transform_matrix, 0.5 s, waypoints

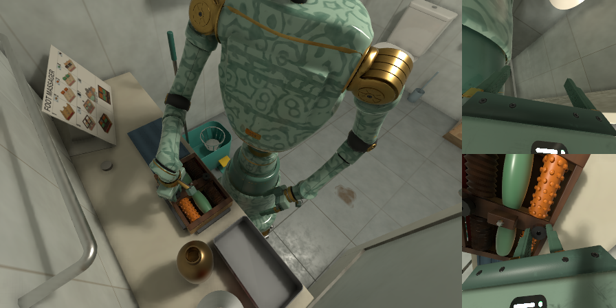R 414 -148 836, 0 -1 -100, 97 23 0, 29. L 175 135 635, 46 -61 -64, 89 29 36, 110. Base. Camera 618 162 1606, -50 -25 -83, -53 85 6
right matrix: -0.225 0.974 0.001 0.414 0.974 0.225 -0.010 -0.148 -0.010 -0.002 -1.000 0.836; gripper: 0.029
left matrix: 0.035 0.889 0.457 0.175 0.734 0.287 -0.615 0.135 -0.678 0.357 -0.643 0.635; gripper: 0.110
base: 0.000 0.000 0.000

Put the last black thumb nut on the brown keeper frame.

right matrix: -0.225 0.974 0.000 0.414 0.974 0.225 -0.001 -0.147 -0.001 0.000 -1.000 0.834; gripper: 0.044
